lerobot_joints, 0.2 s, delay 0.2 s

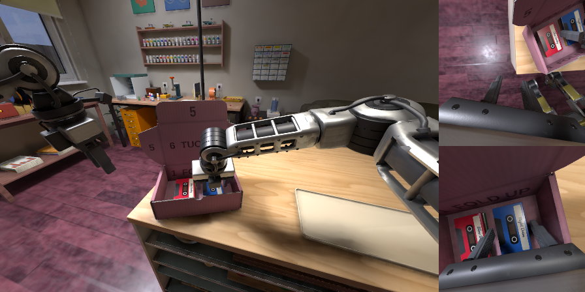R joints 103 22 -105 102 -105 73 83, 492 -43 829, 41 0 -91, 1 -100 0, 75. L joints 105 52 -83 100 -79 98 11, 457 221 960, 13 -11 -99, -63 -77 0, 40. Torso joints 267. Base. Camera 130 -13 1167, 87 -13 -48, -15 -99 0
{"right_j1.pos": 102.9, "right_j2.pos": 21.7, "right_j3.pos": -105.3, "right_j4.pos": 102.0, "right_j5.pos": -104.8, "right_j6.pos": 73.4, "right_j7.pos": 83.4, "right_grip.pos": 68, "left_j1.pos": 105.4, "left_j2.pos": 51.8, "left_j3.pos": -82.7, "left_j4.pos": 100.0, "left_j5.pos": -78.6, "left_j6.pos": 97.6, "left_j7.pos": 11.1, "left_grip.pos": 36, "t1.pos": 266.6, "forward.pos": 0.0, "left.pos": 0.0, "turn_left.pos": 0.0}

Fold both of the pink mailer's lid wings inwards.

{"right_j1.pos": 108.9, "right_j2.pos": 23.7, "right_j3.pos": -101.6, "right_j4.pos": 104.4, "right_j5.pos": -97.7, "right_j6.pos": 77.3, "right_j7.pos": 80.1, "right_grip.pos": 69, "left_j1.pos": 106.7, "left_j2.pos": 45.5, "left_j3.pos": -81.9, "left_j4.pos": 95.5, "left_j5.pos": -77.1, "left_j6.pos": 99.6, "left_j7.pos": 7.6, "left_grip.pos": 36, "t1.pos": 267.6, "forward.pos": 0.0, "left.pos": 0.0, "turn_left.pos": 0.0}
